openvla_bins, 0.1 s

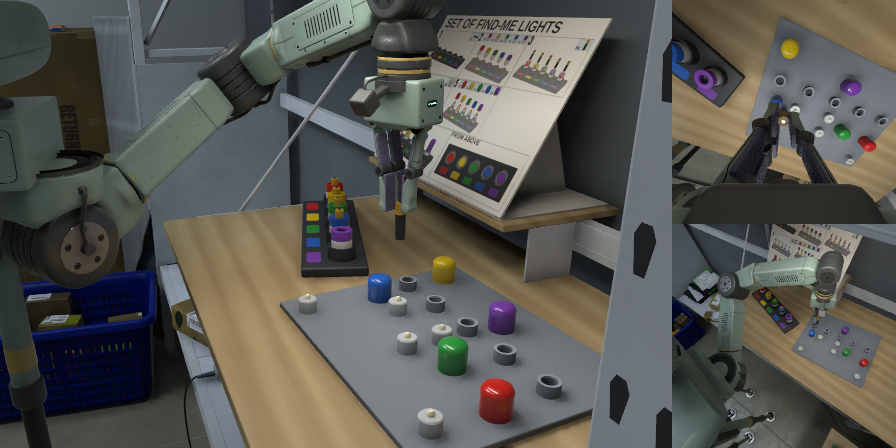R 83 -35 789, 1 94 33, 72 22 -66, 11. Base. Camera 376, -1 -94 -33

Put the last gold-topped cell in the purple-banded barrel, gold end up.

119 121 142 128 128 128 15 128 128 128
